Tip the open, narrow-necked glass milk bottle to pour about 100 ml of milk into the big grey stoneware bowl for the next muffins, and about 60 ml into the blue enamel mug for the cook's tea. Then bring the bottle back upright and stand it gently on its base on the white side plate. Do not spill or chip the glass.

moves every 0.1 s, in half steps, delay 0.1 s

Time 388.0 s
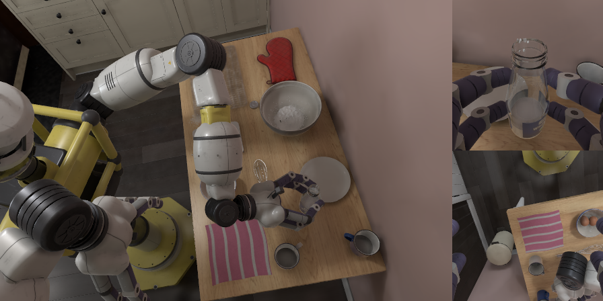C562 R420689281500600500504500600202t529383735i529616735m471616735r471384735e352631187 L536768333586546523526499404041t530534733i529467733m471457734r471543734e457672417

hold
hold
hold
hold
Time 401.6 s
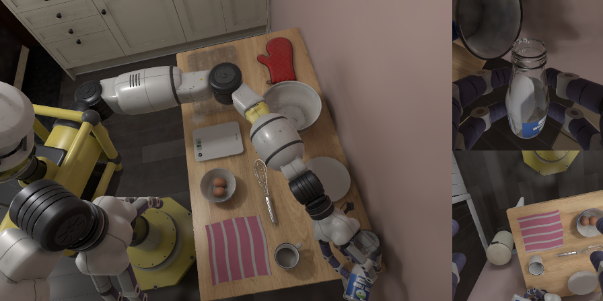C562 R420689281500600500504500600202t529383735i529616735m471616735r471384735e352631187 L572780276549554432553419474041t530534733i529467733m471457734r471543734e469727433

L500490502485502506500
L501490504487500506500
L501490504490500503500
Lt500487496i501524493m501537487
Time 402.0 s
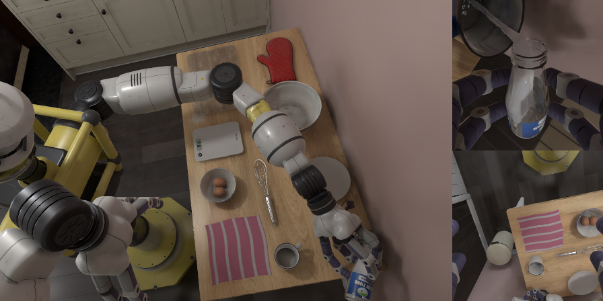C562 R419689281500600500504500600202t529383735i529616735m471616735r471384735e352631187 L572778276547550427556419481041t530534733i529467733m471457734r471543734e469730436

Lt500481493i500530489m500538488r500462488
hold
hold
hold
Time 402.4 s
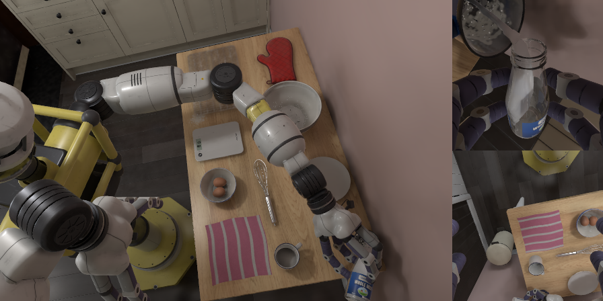C562 R419689281500600500504500600202t529383735i529616735m471616735r471384735e352631187 L572778276547549427556419481041t530533733i529466733m471457735r471542734e468731436

hold
hold
hold
hold
